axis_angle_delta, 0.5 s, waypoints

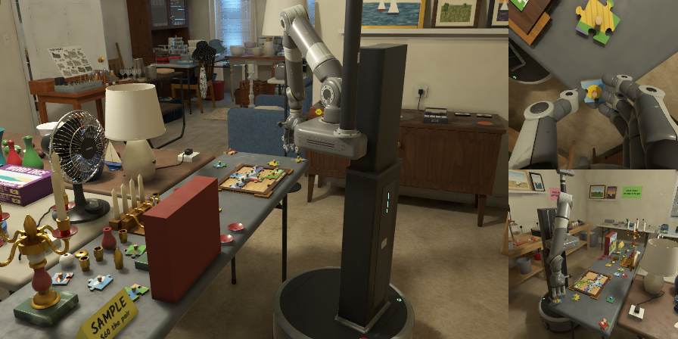R 444 -280 66, 0 0 -100, 89 -46 0, 24, tips 0 -25 176, 30 22 178, 0 22 178, -30 22 178. Base. Camera -742 1473 722, 60 -72 -34, -77 -63 -2

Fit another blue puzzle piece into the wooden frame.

position: -0.5 -2.1 -1.1; rotation: 0.17 0.69 -0.70 0.4; gripper: 2.4; thumb: 0.0 0.0 0.0; index: 0.0 0.0 0.0; middle: 0.0 0.0 0.0; ring: 0.0 0.0 0.0
base: 0.0 0.0 0.0
